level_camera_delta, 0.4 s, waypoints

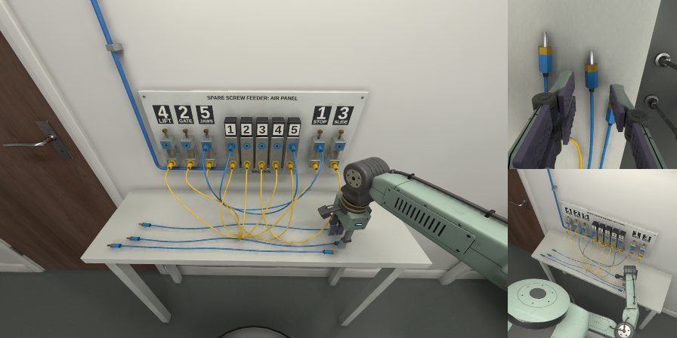R 258 518 330, 3 100 0, 8 0 -100, 34. Base. Head 0 38. Camera 560, 0 61 79, 100 0 0

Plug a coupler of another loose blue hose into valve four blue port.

R499525501500498500487 B500500500
